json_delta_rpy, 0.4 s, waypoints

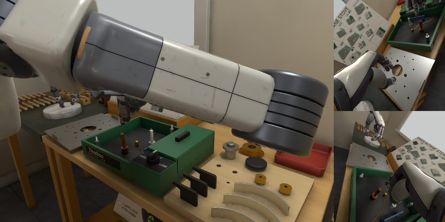R 438 -98 908, 18 29 -94, 69 65 33, 0, tips 22 45 80, 17 49 125, 6 43 74, -10 40 67, -22 38 60. L 485 185 932, 0 0 -100, -63 78 0, 24, tips 15 -27 124, 24 -66 125, 7 -67 125, -10 -40 66, -21 -39 59. Base. Camera -119 -509 1186, 85 40 -34, 41 -91 -3

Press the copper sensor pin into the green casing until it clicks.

{"right": {"position": {"x": -7.0, "y": 0.8, "z": -18.8}, "rotation": {"roll": 0.0, "pitch": 0.0, "yaw": 0.8}, "thumb": {"thumb_x": -0.5, "thumb_y": -0.2, "thumb_z": 0.2}, "index": {"index_x": -0.5, "index_y": 0.1, "index_z": 0.0}, "middle": {"middle_x": 0.0, "middle_y": -0.1, "middle_z": -0.2}, "ring": {"ring_x": 0.3, "ring_y": -0.3, "ring_z": 0.7}, "little": {"little_x": 0.0, "little_y": 0.6, "little_z": -1.2}}, "left": {"position": {"x": -0.1, "y": 0.1, "z": -0.1}, "thumb": {"thumb_x": 0.0, "thumb_y": 0.5, "thumb_z": 0.1}, "index": {"index_x": 0.0, "index_y": 0.3, "index_z": 0.5}, "middle": {"middle_x": 0.0, "middle_y": -0.1, "middle_z": 0.1}, "ring": {"ring_x": -0.1, "ring_y": -0.1, "ring_z": -0.1}, "little": {"little_x": -0.4, "little_y": 0.1, "little_z": -0.4}}, "base": {"forward": 0.1, "left": -0.1, "turn_left": 0.0}}
